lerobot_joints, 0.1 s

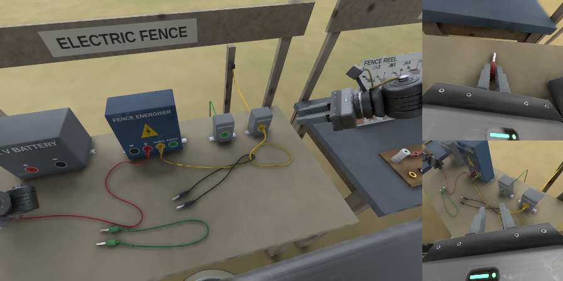R joints 26 94 -32 125 -30 15 -102, 458 -372 299, 51 64 -57, 79 -62 0, 30. L joints 35 51 -55 75 -37 -82 -36, 527 631 15, 20 81 -55, 97 -24 0, 12. Torso joints 838. Base. Camera 125 -19 680, 62 -16 -77, -25 -97 0
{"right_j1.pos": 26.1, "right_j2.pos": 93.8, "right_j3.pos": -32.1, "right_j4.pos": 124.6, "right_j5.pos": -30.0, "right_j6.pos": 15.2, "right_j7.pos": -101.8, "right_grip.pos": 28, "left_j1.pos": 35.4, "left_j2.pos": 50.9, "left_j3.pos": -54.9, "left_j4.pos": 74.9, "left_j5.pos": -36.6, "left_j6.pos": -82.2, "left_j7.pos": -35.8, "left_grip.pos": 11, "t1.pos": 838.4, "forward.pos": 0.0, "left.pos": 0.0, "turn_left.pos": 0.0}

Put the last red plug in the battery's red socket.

{"right_j1.pos": 26.1, "right_j2.pos": 93.8, "right_j3.pos": -32.1, "right_j4.pos": 124.6, "right_j5.pos": -29.9, "right_j6.pos": 15.2, "right_j7.pos": -101.8, "right_grip.pos": 28, "left_j1.pos": 35.0, "left_j2.pos": 51.2, "left_j3.pos": -53.8, "left_j4.pos": 75.8, "left_j5.pos": -37.3, "left_j6.pos": -82.5, "left_j7.pos": -35.9, "left_grip.pos": 0, "t1.pos": 838.5, "forward.pos": 0.1, "left.pos": 0.0, "turn_left.pos": 0.0}
